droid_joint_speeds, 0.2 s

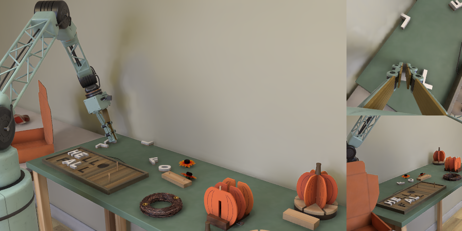R joints -34 57 84 -29 46 -59, 826 398 33, 15 -32 -94, -91 -42 -1, 10. Torso joints 222. Camera -455 -1296 760, 69 67 -28, 69 -73 -3

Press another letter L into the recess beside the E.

[-0.01, -0.09, 0.09, -0.08, -0.02, -0.01, 1.00, 0.000]
